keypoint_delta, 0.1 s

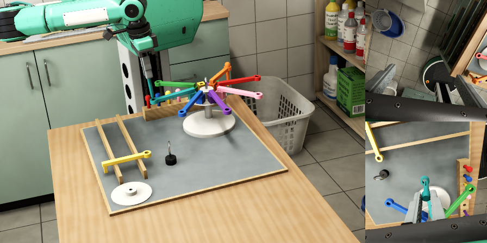R -168 702 1683, 8 100 1, -30 1 95, 16. L 371 556 1897, 0 100 0, -90 0 -44, 110. Base. Camera 1794, -4 46 89, 100 9 0

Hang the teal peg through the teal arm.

R501502498496501513505501482 L500500500500500500500500500 B500500500
